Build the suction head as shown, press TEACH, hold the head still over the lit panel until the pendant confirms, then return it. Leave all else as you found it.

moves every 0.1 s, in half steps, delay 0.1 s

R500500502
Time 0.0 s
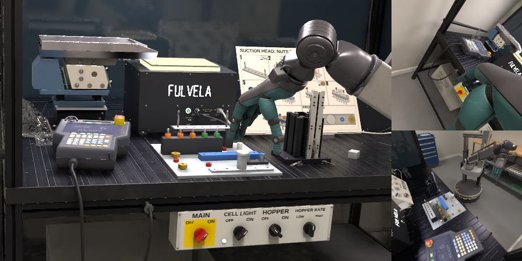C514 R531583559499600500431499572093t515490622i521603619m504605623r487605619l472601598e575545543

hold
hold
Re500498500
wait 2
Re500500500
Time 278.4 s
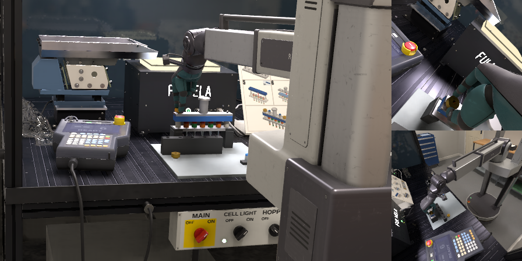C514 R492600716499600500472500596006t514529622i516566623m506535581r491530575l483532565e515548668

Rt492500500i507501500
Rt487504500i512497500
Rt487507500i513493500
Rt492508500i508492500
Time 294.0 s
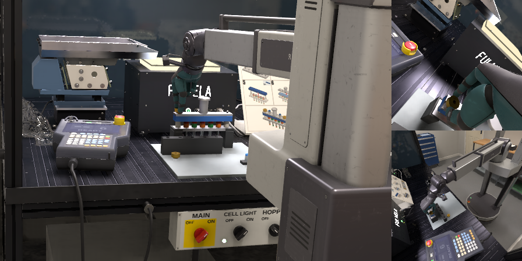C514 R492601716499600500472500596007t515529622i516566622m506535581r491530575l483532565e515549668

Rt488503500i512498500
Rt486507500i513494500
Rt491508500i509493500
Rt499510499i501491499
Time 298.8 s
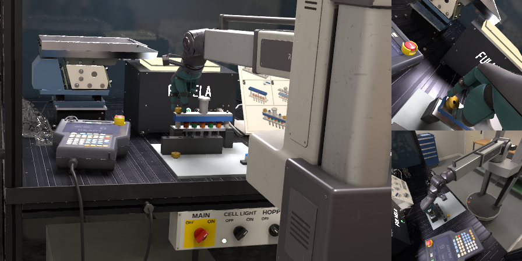C514 R492601716499600500472500596000t503535622i527558622m506535582r491530575l483532565e515548668

Rt513511496i494490497
Rt513512495
Rt513513494i494489496
Rt512514494
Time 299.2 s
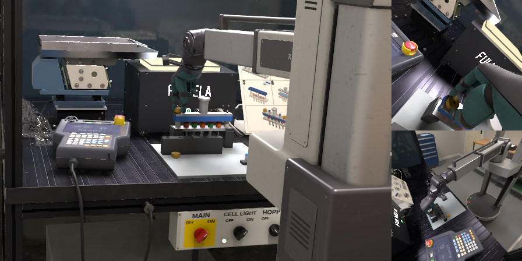C514 R492601716499600500472500596001t507532622i522562623m506535581r491530575l483532565e515548668

Rt512515494i496487496
hold
Rt503499500i498503500
Rt501496499i499505500
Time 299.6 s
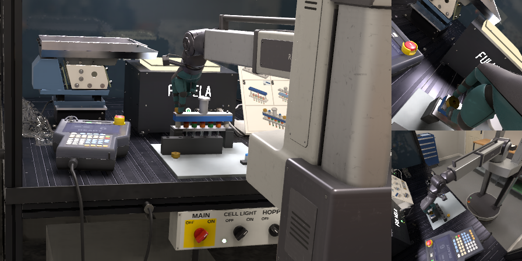C514 R492601716499600500472500596004t515531622i515564622m506535581r491530575l483532565e515549668

Rt499496499i501505500
Rt495499500i506503500
Rt489502500i511499500
Rt486506500i513495500
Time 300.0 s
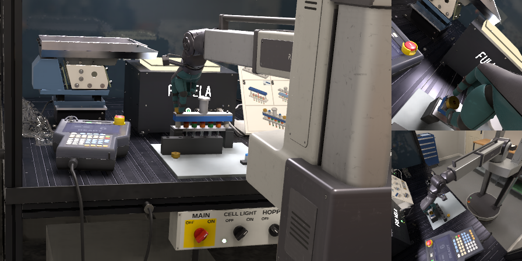C514 R492601716499600500472500596010t512527622i519569623m506535581r491530575l483532565e515548668

Rt489508500i509493500
Rt497509500i503491500
Rt506512499i496488498
Rt511515497i493485496
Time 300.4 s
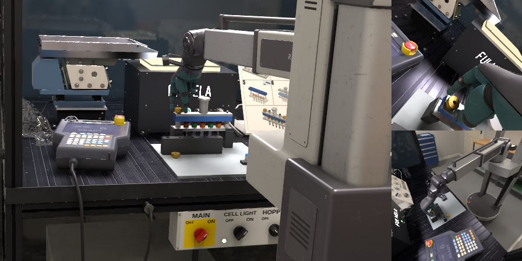C514 R492601716499600500472500596000t500535622i530560622m506535582r491530575l483532565e515548668

Rt513511498i494490497
hold
Rt512511497i495491497
Rt513511496i495490497
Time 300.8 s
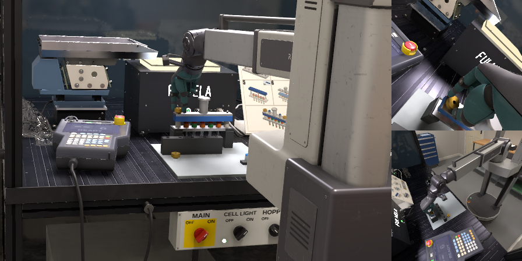C514 R492601716499600500472500596000t503535622i526559622m506535582r491530575l483532565e515548668

Rt513512495i494490496
Rt514513495
Ri495488496
Rt512515494
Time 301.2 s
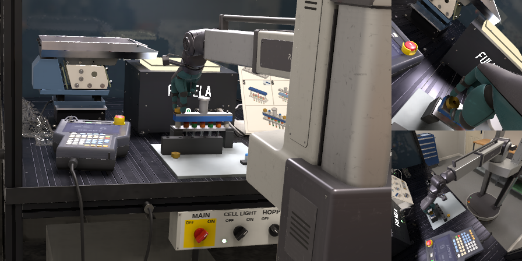C514 R492601716499600500472500596002t508532622i521563622m506535581r491530575l483532565e515549668

Rt511516494i497486497
Rt505500499i497502500
Rt502497499i498504500
Rt501496499i500506500
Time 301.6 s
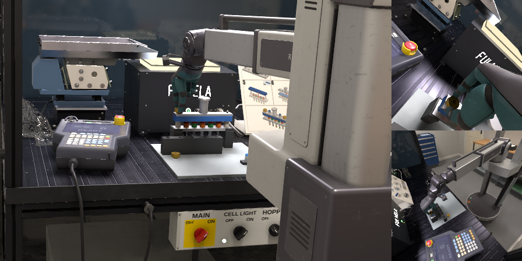C514 R492601716499600500472500596005t514530622i515565623m506535581r491530575l483532565e515548668

Rt497498500i503504500
Rt491501500i509500500
Rt486505500i513496499
Rt487507500i513493500
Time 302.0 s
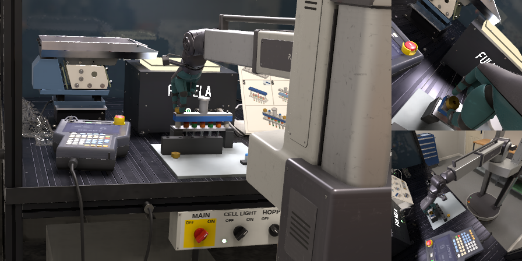C514 R492601716499600500472500596009t509528622i521568623m506535581r491530575l483532565e515548668

Rt494508500i506492500
Rt503511499i498489498
Rt510514498i493486497
Rt511515497i493486496
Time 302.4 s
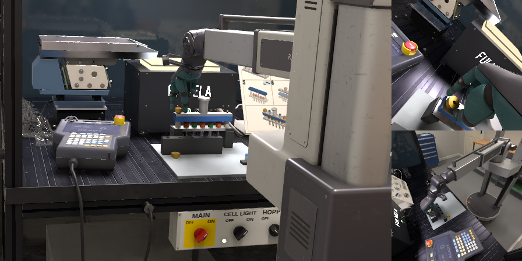C514 R492601716499600500472500596000t501535622i529558622m506535582r491530575l483532565e515548668

Rt512510498i494491497
R502502500t512511497
Rt513511496
Rt513512496i495491497
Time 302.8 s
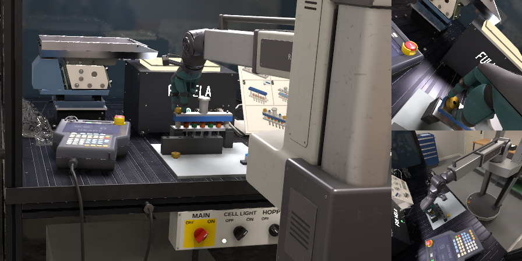C514 R492601716499600500472500596000t503534622i525559622m506535581r491530575l483532565e515549668

Rt514513495i495490496
Rt514513495i495489496
Rt513514494i495488496
Rt512515494
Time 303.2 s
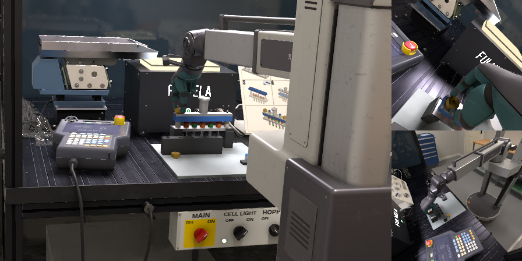C514 R492601716499600500472500596002t509532622i521563623m506535581r491530575l483532565e515549668

hold
Rt504511496i500491498
Rt502502499i500501500
Rt501496499i500506500
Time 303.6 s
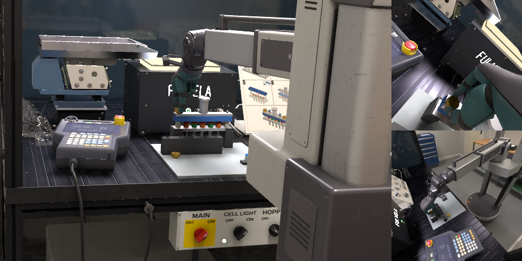C514 R492601716499600500472500596004t514530622i516564622m506535581r491530575l483532565e515549668

hold
hold
Rt500499500
hold
hold
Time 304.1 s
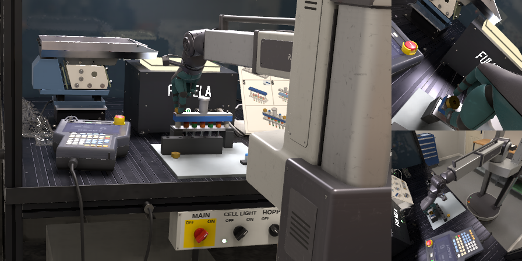C514 R492601716499600500472500596010t515527621i516570622m506535582r491530575l483532565e515549668

Rm500501503r500501501l500500503
Rt500499501i499500501m500501505r500501503l499500505
Rl499500502
Ri499499500m500501503l500501502
Rl500501502
R502500498500500498500
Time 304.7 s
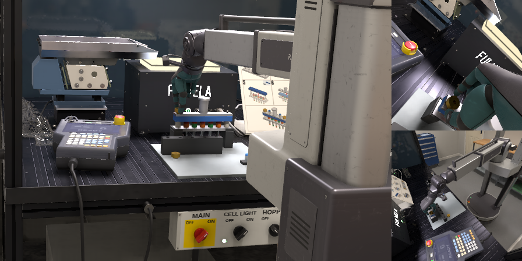C514 R492601716499600500472500596012t515526622i515569623m506536587r491531578l482532568e515549668

hold
Ri500501500l500500501
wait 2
Rt500505499i500499500
Rt500506500i500498500
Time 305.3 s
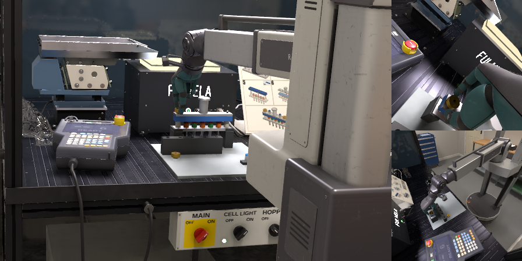C514 R492601716500600500472500596012t515526622i515569623m506536587r491531578l482533570e515549668

Ri500498500
Rt500504500i500498500
Rt500500499i500497500
hold
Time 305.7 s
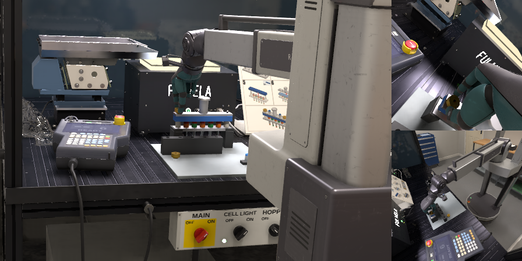C514 R492601716500600500472500596006t515531622i515567623m506536587r491531578l482533570e515549668

Rt500503499i500499500
Rt501509498i501494499m500499498r500500497l501499499
Rt502514496i502489498m500498496r500499496l501499496
Rt501514495i502487497m500498496r500499496l502499496
Rm500498496r500499496l502499496
Rt501513496m501498496r500499496l501500496
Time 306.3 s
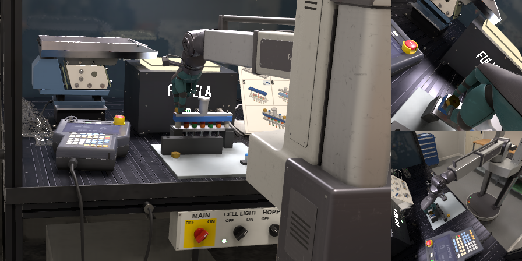C514 R492601716500600500472500596003t515532621i515565623m506535583r492530575l483531566e515549668

Rm501498496r500499496l501499496
Rm500499496r500499496l501499496
Rm500499496r500499496l501500496
Rm500499496r500499496l500500497
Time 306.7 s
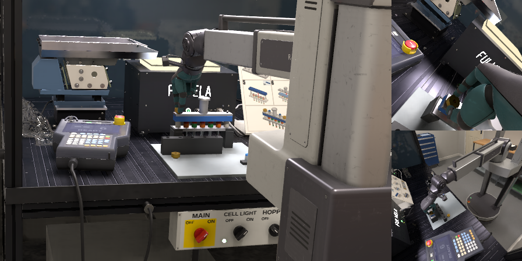C514 R492601716500600500472500596002t515532622i515565622m507533579r492529571l484530561e515549668

Rm500499496r500499496l500500498
Rm500499496r500500496l500500498
hold
Rm500500497r500500497
hold
Rm500501498r500500497
hold
Rt501507498i501493499m500500502r500500502l500500502
Rt500496500i500504500m500500504r500500504l500500503
Rt498495500i501504500m500500505r500501505l500500504
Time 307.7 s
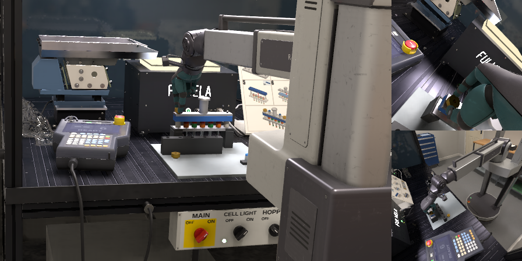C514 R492601716500600500472500596002t515532622i515566623m507532571r492528565l483531557e515549668

Rt493497500i506503500m500501505r500501504l500500503
Rt488502500i512499500m500501504r500501503l500500503
Rt486506500i513494500m500501503r500500503
Rt491508500i509493500m500501502l500501502
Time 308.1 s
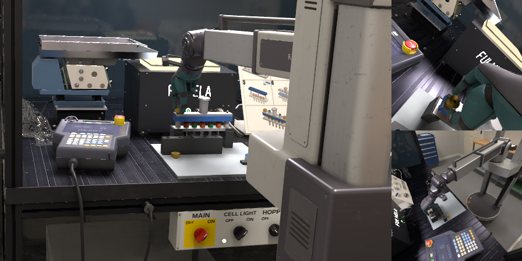C514 R492601716500600500472500596007t509528622i522569623m507533578r492529571l483531561e515549668

Rt499510499i501491499m500501502r500500502l500501502
Rt507513498i495487497
Rt511515497i493485496m500500502r500501502
Rt512510498i495490497l500500501
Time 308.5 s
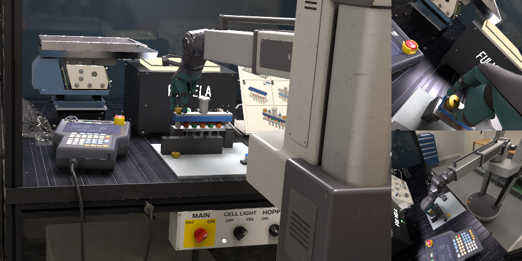C514 R492601716500600500472500596000t502536622i528560622m507535580r492529573l483531563e515549668

Ri495490497
Rt512511497i495490497
Rt512511496i494490496l500500501
Rt513512495i494489496m499500502
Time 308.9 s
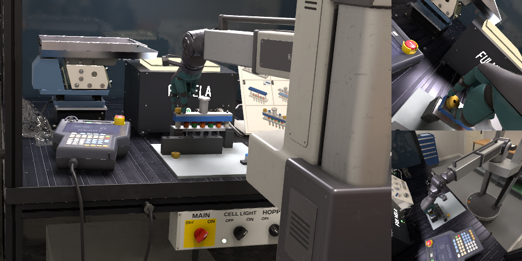C514 R492601716500600500472500596000t505535622i526561622m507534580r492530575l483531564e515549668

Rt513513495i494488496
Rt513514494i495487496
Rt512515494i496486496r499500501
hold
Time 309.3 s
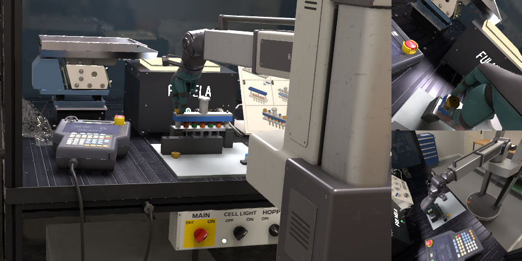C514 R492601716500600500472500596002t511532622i518565623m506534582r492530575l483531565e515549668

Rt504500499i498501500
Rt502496499i499504500
Ri500505500
Rt496497500i503503500
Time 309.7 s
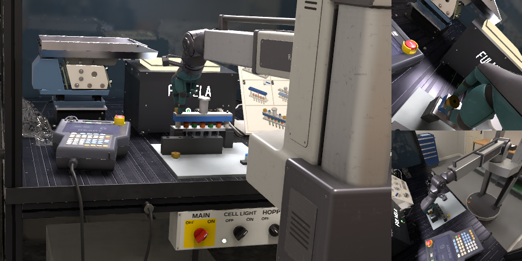C514 R492601716500600500472500596007t517529622i515568623m506535582r491530576l483531565e515549668

Rt489500500i509500500
Rt485505500i514495500
Rt486507500i513493500
Rt495509500i506492500
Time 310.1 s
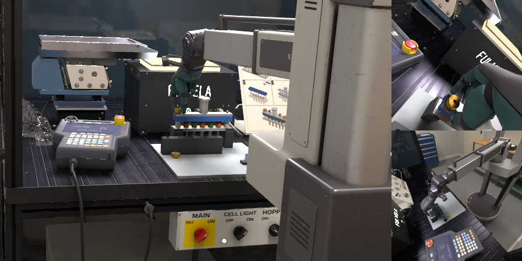C514 R492601716500600500472500596005t504530622i527567623m506535582r491530576l483531565e515549668

Rt504512499i497489498
Rt510515497i492485496
Rt513511498i494489497
Ri495490497
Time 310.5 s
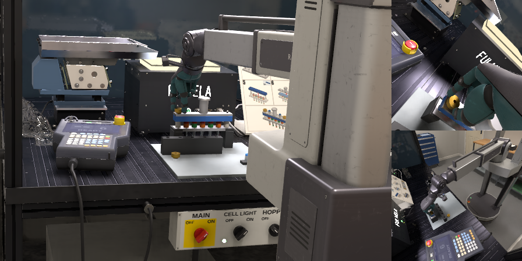C514 R492601716500600500472500596000t503536622i527559622m506535583r491530576l483531565e515549668

Rt512511497i495490497
Rt512511496i494490496
Rt513512495i494489496
Ri494488496
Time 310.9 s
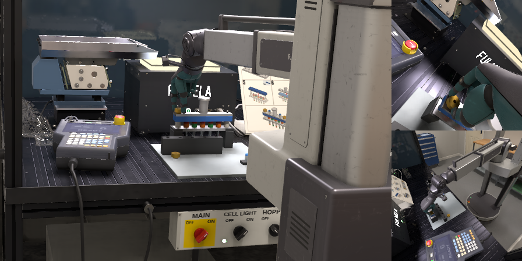C514 R492601716500600500472500596000t506534622i524562623m506535582r491530576l483531565e515549668

Rt513514494i495487496
Ri496486496
R502500500t511516494
Rt505500499i498501500
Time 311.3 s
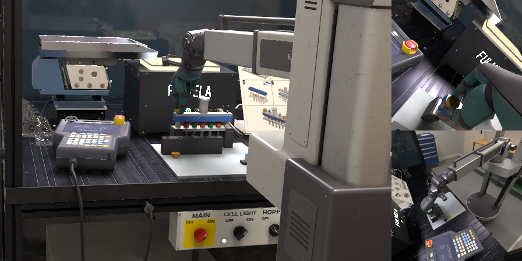C514 R492601716500600500472500596003t513532622i517565623m506535582r491530576l483531565e515549668

Rt504498499i499503500
Rt502496499i499505500
Rt498497500i500503500
Rt492499500i507501500
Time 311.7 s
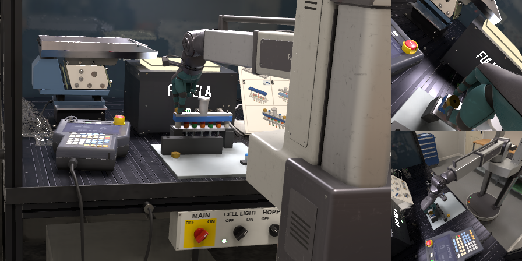C514 R492601716500600500472500596007t517529621i515569623m506535582r491530576l483531565e515549668

Rt486503500i513497500
Rt485507500i514494500
Rt491508500i508493500
Rt500510500i500490499
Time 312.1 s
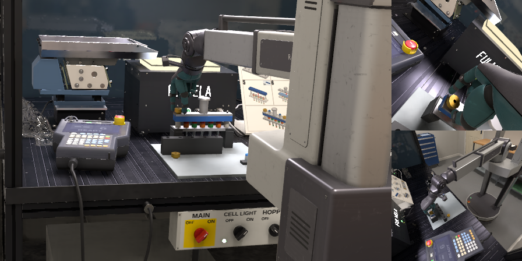C514 R492601716500600500472500596003t502532622i529565623m506535582r491530576l483531565e515549668

Rt508513498i494486497
Rt511515497i493485496
Rt512511498i495490497
Rt512511497i495491497
Rt513511496i495491497
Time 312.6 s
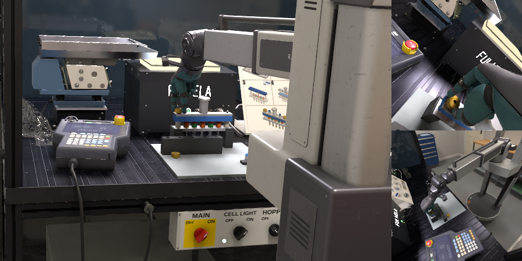C514 R492601716500600500472500596000t503535623i527558622m506535583r491530576l483531565e514549668

Rt513512495i494491496
Rt513512495i494490496
Rt513513495i494488496
Rt513514494i495487496
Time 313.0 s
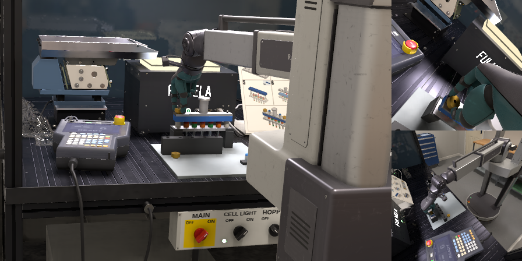C514 R492601716500600500472500596000t507534622i523563622m506535582r491530576l483531565e515549668

Rt512515494
Rt511516494
Rt505499499i498502500
Rt505496499i499505500
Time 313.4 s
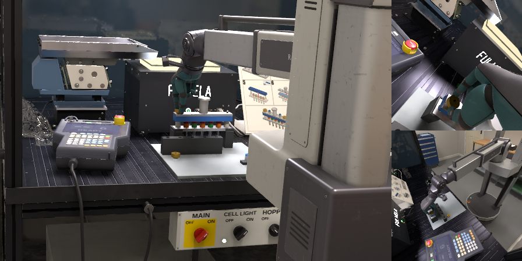C514 R492601716500600500472500596002t513532622i516564622m506535582r491530576l483531565e515549668

Rt503496500i499505500
Rt495498500i504503500
Rt488501500i511499500
Rt484506500i514495500
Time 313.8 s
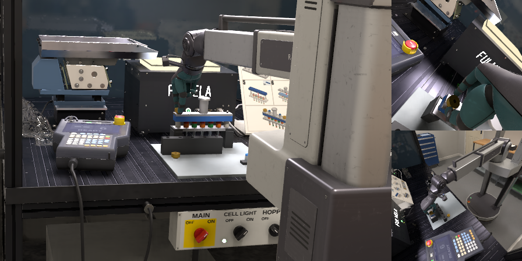C514 R492601716500600500472500596009t515528622i516569622m506535582r491530576l483531565e515549668

Rt488508500i511493500
Rt497509500i504491500
Rt506512499i496488498
Rt511515497i493485496
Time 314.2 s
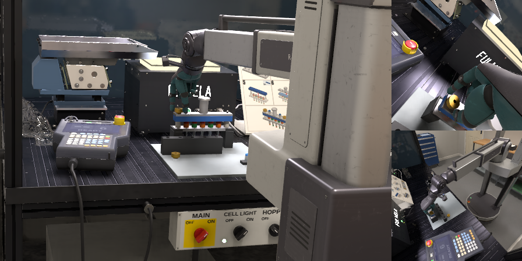C514 R492601716500600500472500596000t500534622i530562623m506535583r491530576l483531565e515549668

Rt512511498i494490497
hold
Rt512511497i495491497
Rt513511496i495491497
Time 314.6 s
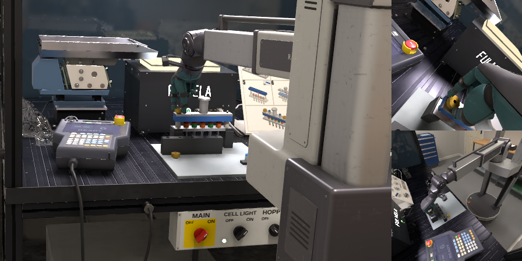C514 R492601716500600500472500596000t503536623i527559622m506536583r491530576l483531565e515549668

Rt514512495i494490496
Ri494489496
Rt514513494i494488496
Rt515514494
